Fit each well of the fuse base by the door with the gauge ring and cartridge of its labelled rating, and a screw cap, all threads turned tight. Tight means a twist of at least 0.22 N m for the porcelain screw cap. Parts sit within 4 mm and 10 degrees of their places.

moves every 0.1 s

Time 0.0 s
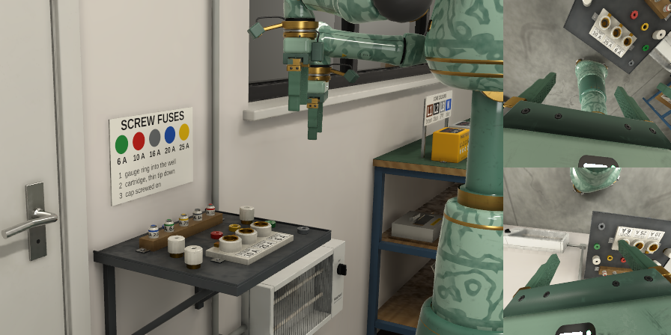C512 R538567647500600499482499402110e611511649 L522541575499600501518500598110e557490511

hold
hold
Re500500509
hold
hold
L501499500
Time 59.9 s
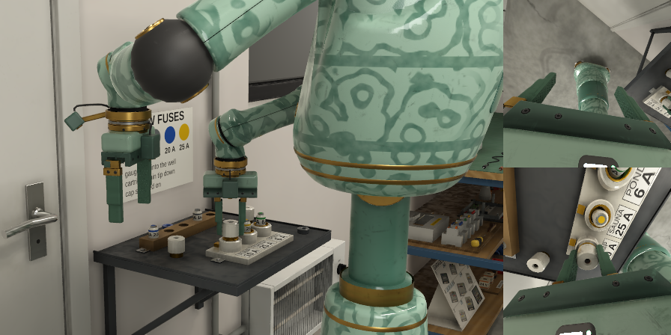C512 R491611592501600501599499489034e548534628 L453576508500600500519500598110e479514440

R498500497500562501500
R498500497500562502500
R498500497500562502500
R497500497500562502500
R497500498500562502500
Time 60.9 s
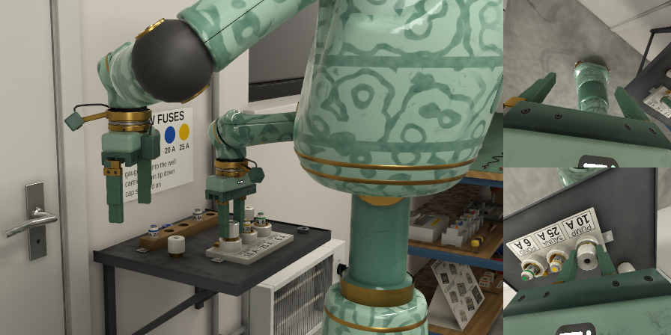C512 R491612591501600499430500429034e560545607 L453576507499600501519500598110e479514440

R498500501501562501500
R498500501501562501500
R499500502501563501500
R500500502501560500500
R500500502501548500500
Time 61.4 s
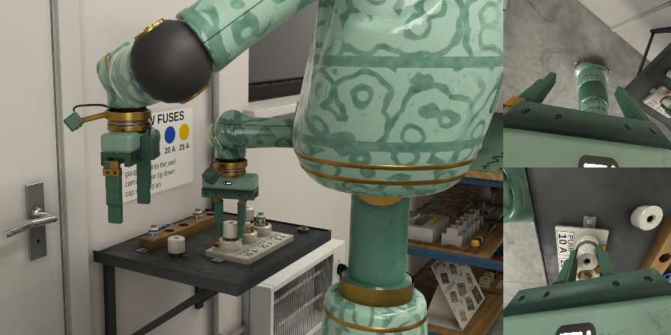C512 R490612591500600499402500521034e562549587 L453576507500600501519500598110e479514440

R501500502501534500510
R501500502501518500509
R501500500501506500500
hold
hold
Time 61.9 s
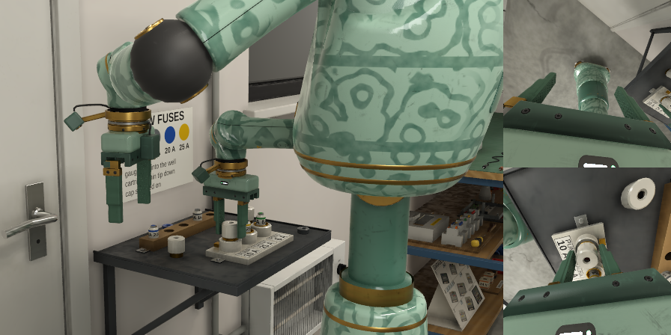C512 R490612591500600500414500551043e561549580 L453576508500600501519500598110e479514440

hold
hold
hold
R500500500500477500500e503501520
R500500500500454500500
R500500501499443500500
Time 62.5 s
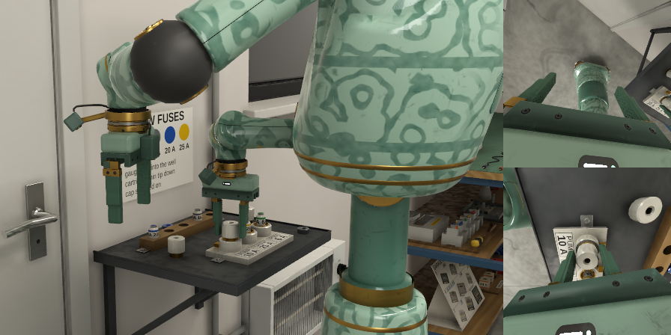C512 R490612591500600501402500521043e562549587 L453576507500600501519499598110e479515440

R500499500499440499500
R500499500500439499500e496494540
R499499500500440500500
R500500500499440500500
R500500500499440499500
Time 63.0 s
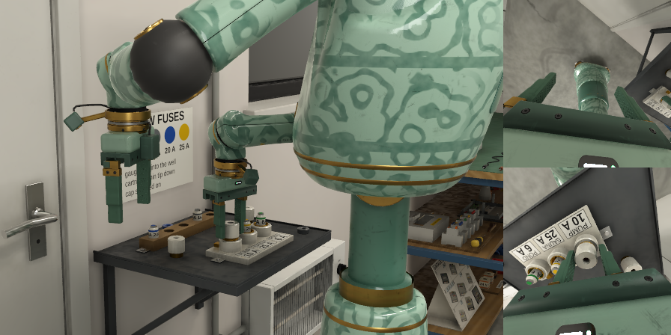C512 R490612591500600500437500422043e560546607 L453576507500600501519500598110e479514440

R500500500500441499500
R500499500500441500500
R500499500499440500500
R500499500500440499500
R500500500500440499500
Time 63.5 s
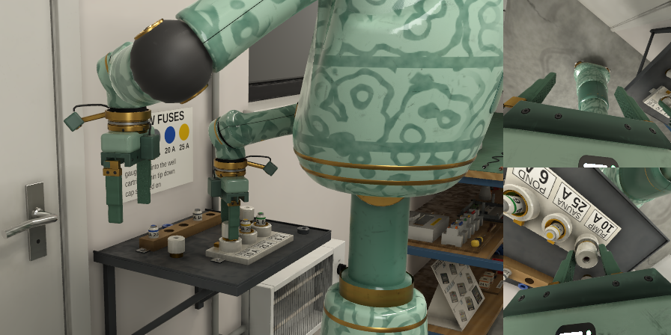C512 R490612591500600500541500409043e554540620 L453576507500600501519500598110e479514440

R500500500500440500500
R500499500500440500500
R500499499500440499500
R500499500500440499500
R500500500500440500500
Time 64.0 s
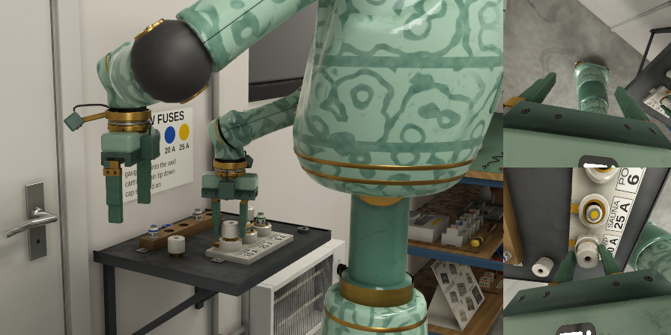C512 R490612591500600500600500496043e548534628 L453576507500600501519500598110e479514440

R500500500500439500500
R500499499500439500500
R500499500500440499500
R500500499500440499500
R500500500500440500500e493493505
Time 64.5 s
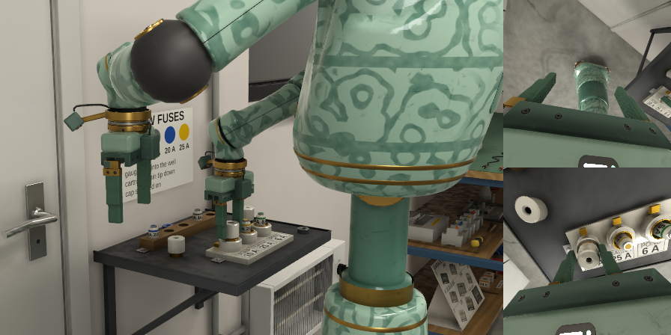C512 R490612591500600501548499588043e542529633 L453576507500600501519500598110e479514440

R500499500500440500500
R500499500500440500500
R500500500500442499500
R500500500500453499500
R500499500500467500481
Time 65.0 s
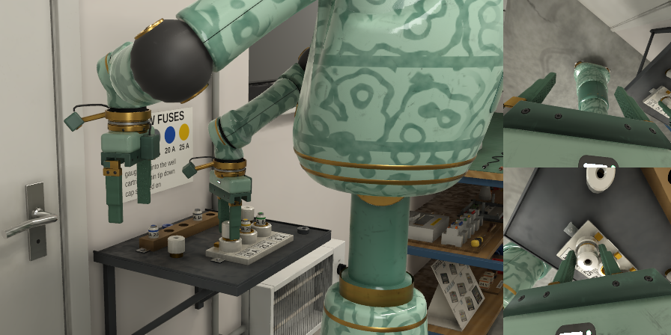C512 R490612591500600500450500586043e537525635 L453576507500600501519500598110e479514440

R501499500500482500500
hold
hold
R501500500500504500500
R501500500500523500500
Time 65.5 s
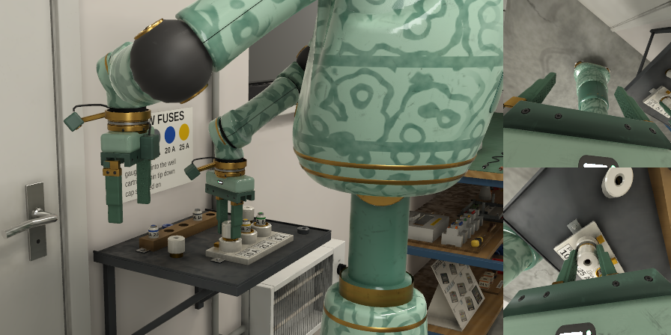C512 R490612591500600500438500578035e537524636 L453576507500600501519500598110e479514440

R501500500499544500500
R501500500499556500500
R501500499500559500500
R501500499499561501500e512511493
R501500498499561501500
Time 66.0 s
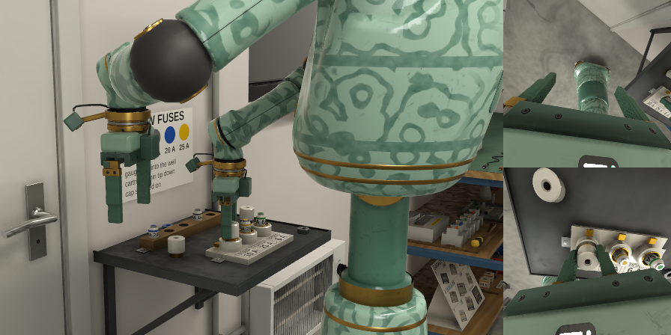C512 R490612592500600500528500596035e541528633 L453576508500600501519500598110e479514440

R501500498499561501500
R501500497499561501500
R501500496499561501500
R500500496499560501500
R500500496499561501500
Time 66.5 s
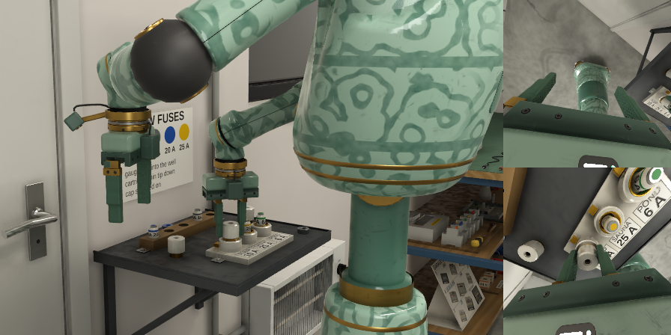C512 R490612592501600501598499518035e547533630 L453576508500600500519500598110e479514440

R499500495499561501500
R498500495500561502500
R498500496500561502500e513513482
R497500496500561502500
R496500497500561502500
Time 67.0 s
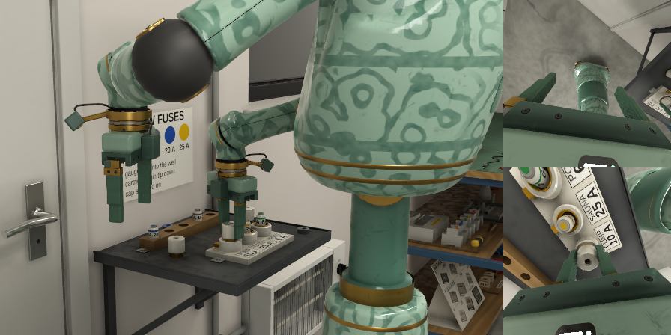C512 R491612592501600500560499420035e553538622 L453576508499600500519500598110e479514440

R496500497500561502500
R496500498501561502500
R495500499501561501500
R496500500501561501500
R496500500501561501500
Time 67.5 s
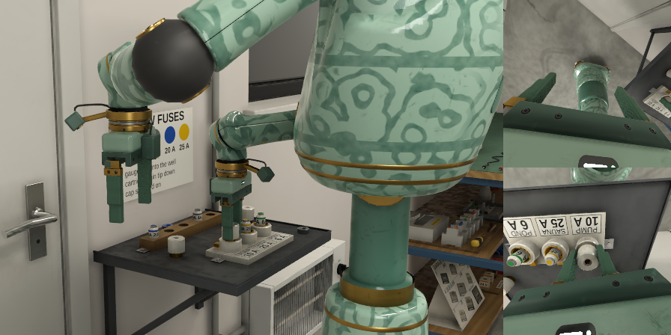C512 R491612591501600499455499411035e559544610 L453576507499600501519500598110e479514440

R496500501501559501500
R497500502501551501500
R498500502501540500500
R498500503501526500500
R499500502501516501500
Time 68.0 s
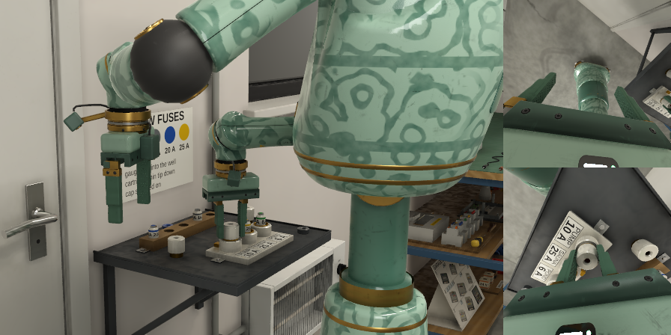C512 R490612591500600499405500469035e562548597 L453576507500600501519499598110e479514440

R500500501501509500500
hold
hold
R500500500500516500500
R500500500500529500500
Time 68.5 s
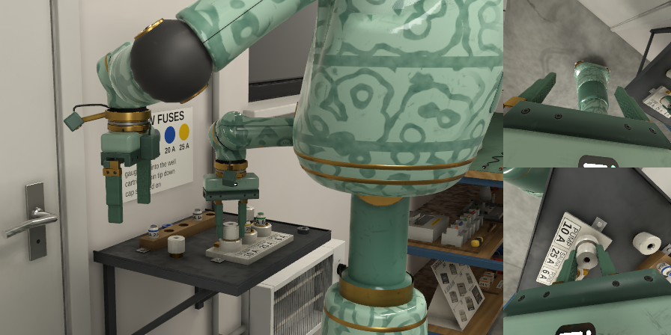C512 R490612591500600500402500483035e562548595 L453576508500600501519500598110e479514440

R500500499500534500500
R500500499501534500500e499502481
R500500500501530500500
R501500500500526500500
R501500500500518500500
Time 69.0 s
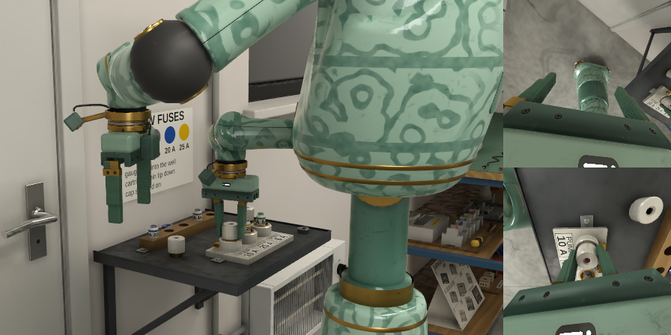C512 R490612591500600500405500531036e562549585 L453576507500600501519500598110e479514440

R501500500500512500500
hold
hold
R501500500500501500510
R501500500500501500508
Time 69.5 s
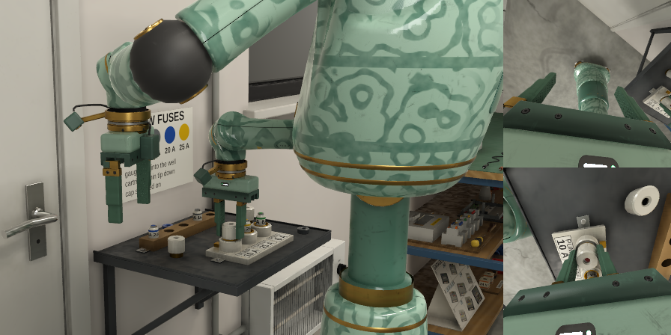C512 R490613591500600500410500544045e562549583 L453576507500600501519500598110e479514440

hold
R500500500
R500499500500498500500
R500493500500487500500
R499487500500473500509
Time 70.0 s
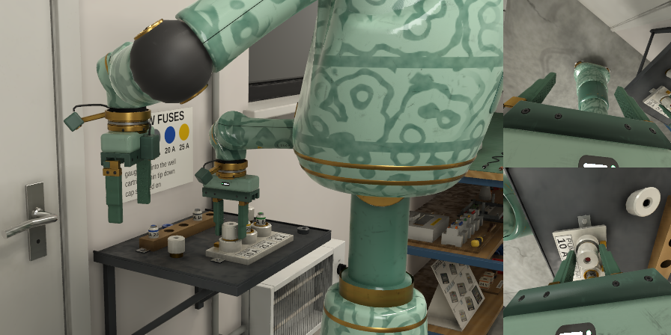C512 R490612591500600500409500542043e562549584 L453576507500600501519500598110e479514440

R496482500500459500500e499499523
R490480500500450500500e492498530
R479484499500446500500e479496531
R469490498500445499500e467494529
R465495497500445499500e461491527
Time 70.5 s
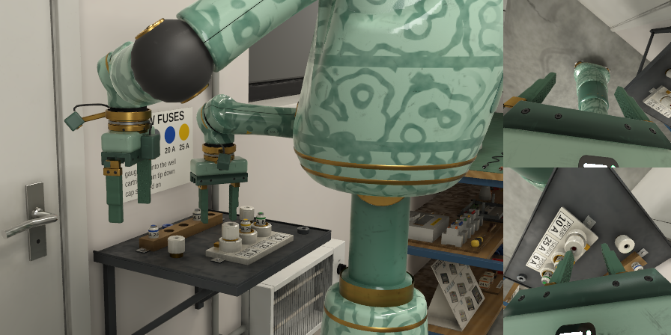C512 R482604590500600501412500452052e554547598 L453576508499600501519500598110e479514440

R464498497499445499500
R464501497499445500500
R467504498499445500500
R473507498499445500500
R480509498500446500500
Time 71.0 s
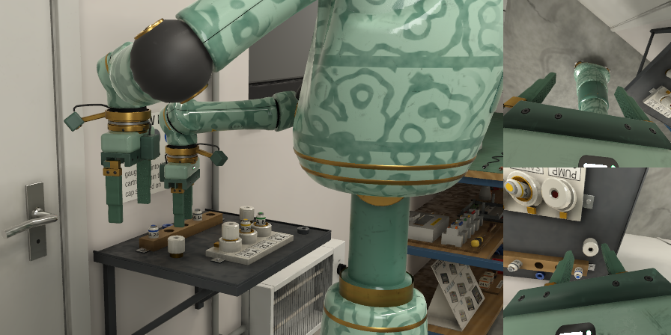C512 R465605589501600500494500400052e534540607 L453576507500600501519500598110e479514440

R488510499500445501500
R495509500499449501500
R500507500499468500500
R500504500500488500500
R501502499
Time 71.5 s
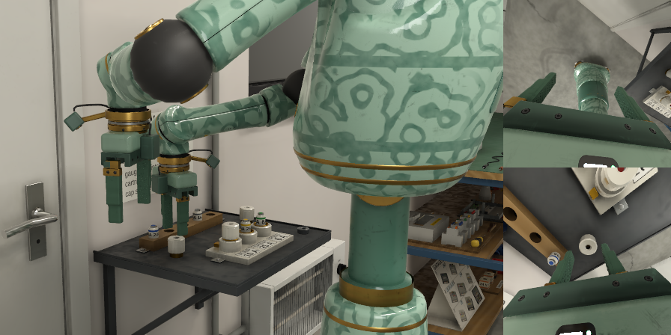C512 R461610589500600500559500419052e528537610 L453576508500600501519500598110e479514440

hold
R501500500
hold
hold
R501505500
R502511500
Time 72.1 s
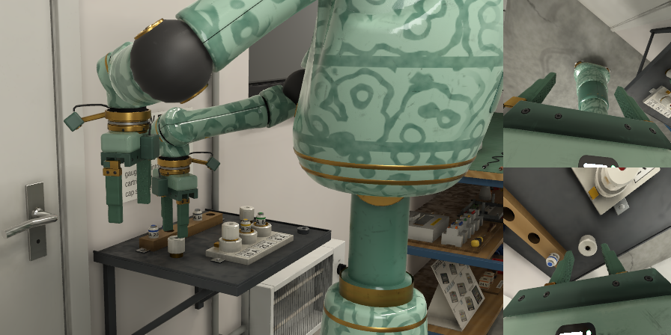C512 R462611589500600500559500419052e528537609 L453576507500600501519500598110e479514440

R502515499
R501516499
R500513500
R500509500
R500505500
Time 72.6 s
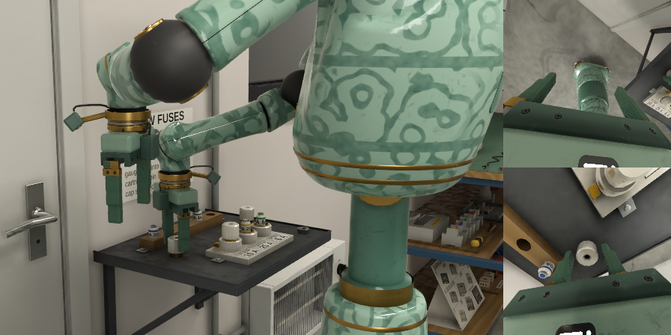C512 R462618589500600500559500419052e527537607 L453576507500600501519500598110e479514440

R500502500500500500472
hold
hold
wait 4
R501490500500486500500
R501480500500471500500
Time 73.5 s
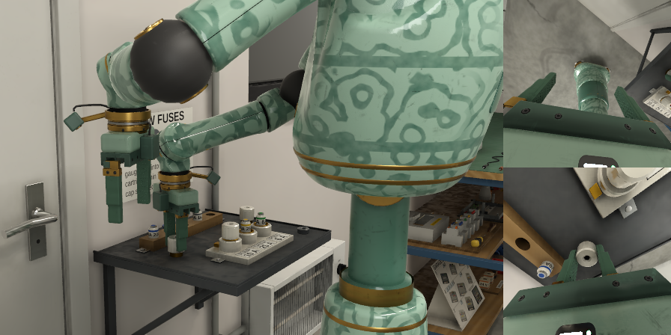C512 R462617589500600500565500424035e527537607 L453576507500600501519500598110e479514440

R503469501500457500500
R507462503500449500500
R516461507500445500500
R526465512500444499500
R536478516500444499500
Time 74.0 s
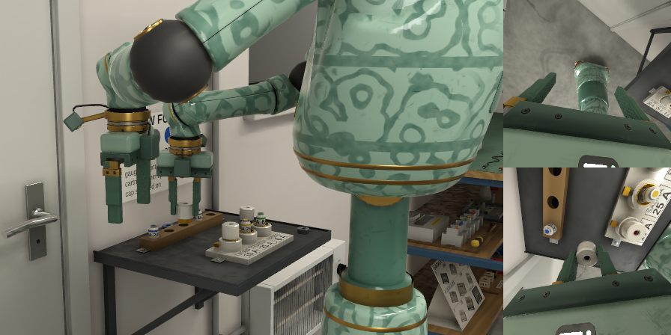C512 R468599592499600500600501505035e533532623 L453576507500600501519499598110e479514440

R543491518500444499500
R546498519500444499500
R545500520500444499500
R541502518500444499500
R536504515500444499500
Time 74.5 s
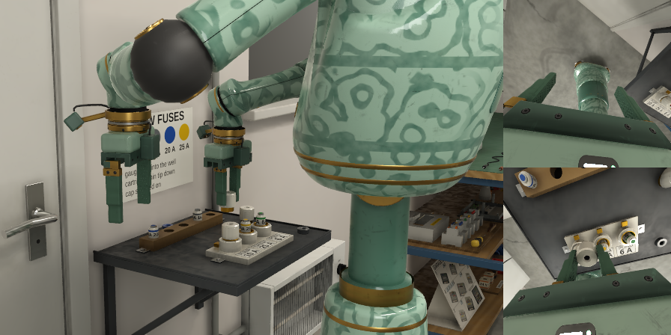C512 R491597602500600500547500588035e549523641 L453576508500600501519499598110e479514440

R525506511501444499500
R514508506500448500500
R505507503500467500500
R501505501500487500500
hold
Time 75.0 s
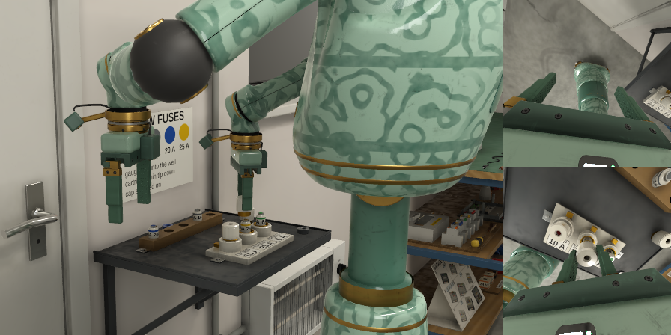C512 R498601605500600500478500598035e552519645 L453576507500600501519500598110e479514440

hold
R501500499
hold
hold
hold
R502500501
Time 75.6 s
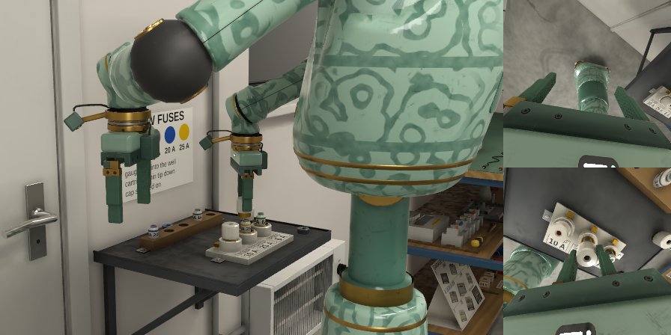C512 R498601605500600500478500598035e552519645 L453576507500600501519500598110e479514440

R504501502
R504505501
R502508500
R500512500
R500515500e501509493
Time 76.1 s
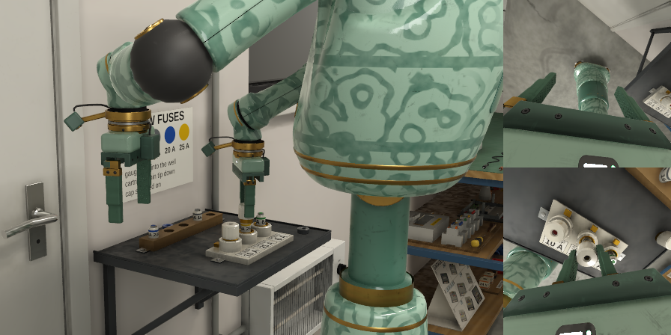C512 R499605605500600500478500598035e553520644 L453576507500600501519500598110e479514440

R500515500e502509493
R501512500
R500507500
R500504500500504500500
R500503500500523500500
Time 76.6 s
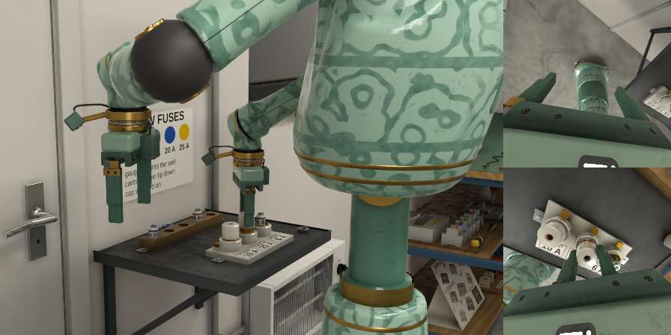C512 R499609605500600500484500599035e553523642 L453576507499600501519500598110e479514440

R501503500500545500500
R501503500500557500500
R501503500500560500500
R501503500500561500500
R501503500500562500500e511512488
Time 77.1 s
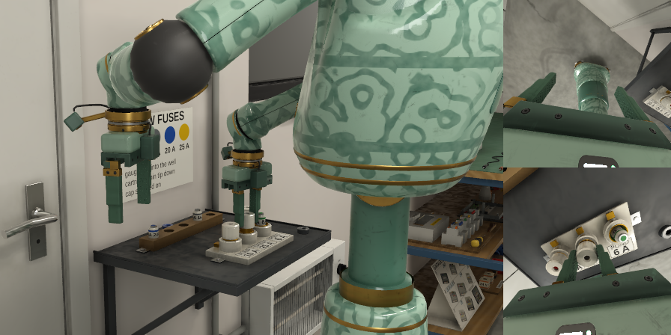C512 R499610605500600500577500564035e556526639 L453576507500600501519499598110e479514440

R501503500500562501500
R501503500500562501500
R501503500500562501500
R501503500500562501500
R501503500500562501500
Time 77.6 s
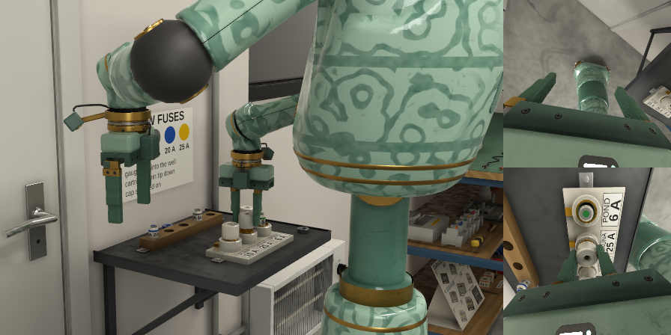C512 R499610605501600500591499458035e561532633 L453576507500600501519500598110e479514440

R501503500500562501500e513514481
R501503500500561501500
R501503500500561501500
R502503500501562501500
R502503500501562501500
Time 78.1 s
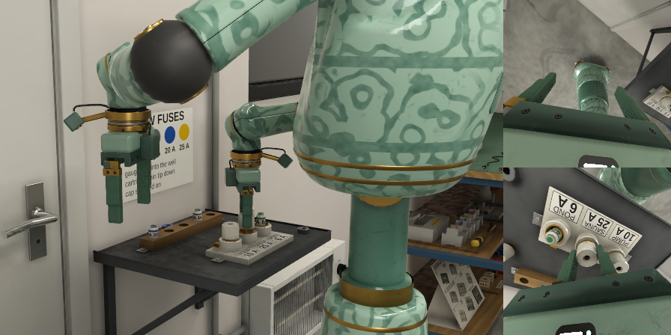C512 R498610605501600500502500400035e567539623 L453576507500600501519500598110e479515440

R502503500501562501500
R502503500501562501500e509514465
R502503500501562501500
R502503500501562500500
R502503500500562500500
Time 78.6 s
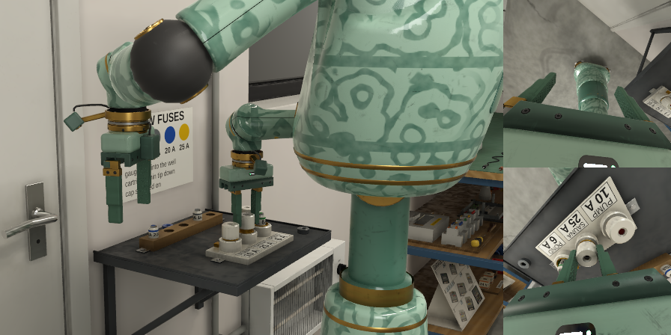C512 R498610605500600500411500454035e570545605 L453576507500600501519500598110e479514440

R503503501500562500500
R503503501501562500500
R503504501501560500500e494504460
R503504501500549500500e494502469
R503504501500535500510e495500478
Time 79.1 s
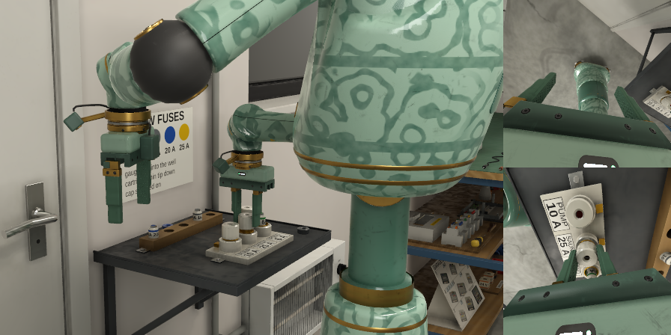C512 R498610605500600500413500550035e567549584 L453576507500600501519499598110e479514440

R503504501501519500508e498500488
Re501500497
R501499500500501500500
hold
hold
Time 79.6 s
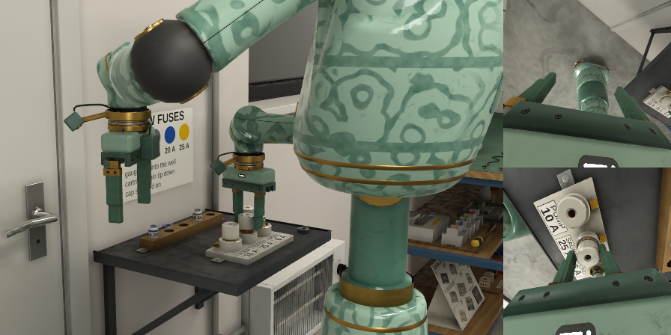C512 R499611605500600500419500559043e567549581 L453576507500600501519500598110e479514440

hold
hold
R499500500500477500500
R499499500500453500500e509499533
R500500500500442500500
R500500500499440500500
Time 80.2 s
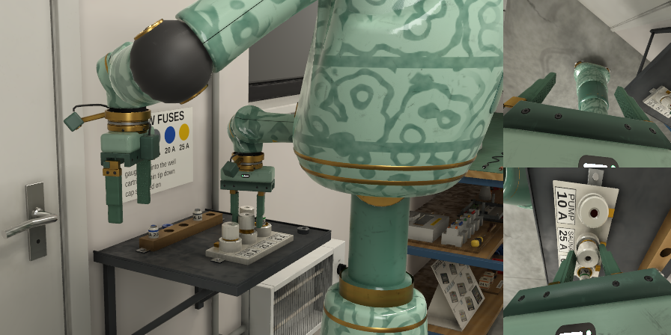C512 R499611605500600501400500509043e570548592 L453576507500600501519500598110e479514440

R499500500499439500500
R499499500500439500500e500490543
R499499500500440499500
R500499500499439499500
R500500500499440500500
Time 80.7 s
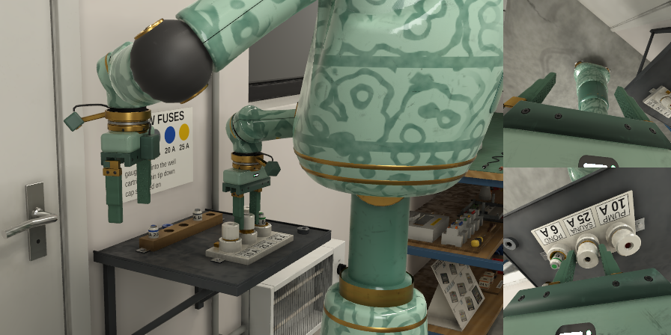C512 R499611605500600500449501414043e569543613 L453576507500600501519500598110e479514440

R500500500500439500500
R499499499500439500500
R499499499500439499500
R499499500500439499500
R500500500500440499500
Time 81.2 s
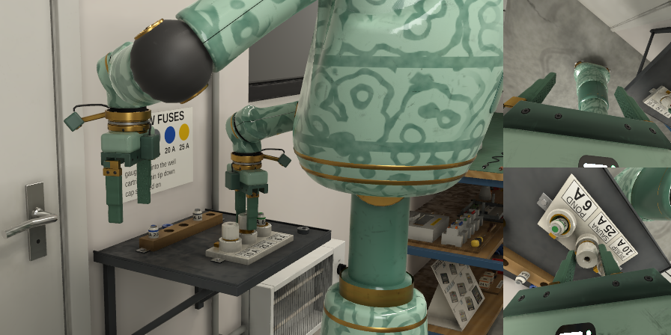C512 R498611605500600501555501417043e564536627 L453576507500600501519500598110e479514440

R500500500499439500500
R500499500499439500500e491490514
R500499499500439500500
R499499499500440500500
R499499500500440500500
